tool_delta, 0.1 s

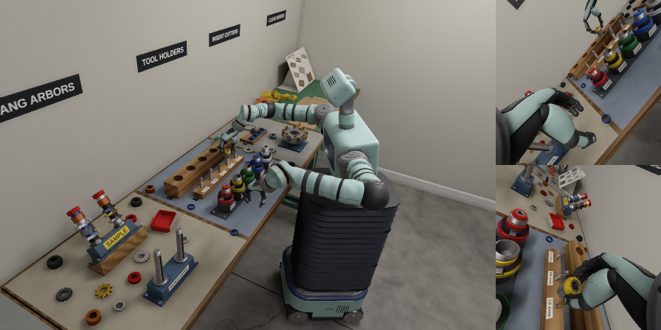R -50 824 1378, 0 100 0, -93 0 -37, 24, tips 12 19 105, 21 56 105, 5 56 105. L 72 799 978, 0 100 1, 84 0 -55, 40, tips 13 -13 105, 20 -66 105, 5 -66 106. Base. Camera 1002, 3 55 84, 100 -6 0

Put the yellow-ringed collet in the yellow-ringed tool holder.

R550499494500500492485t503517495i498491498m500493497 L500500500500500500499t500500500i500500500m500500500
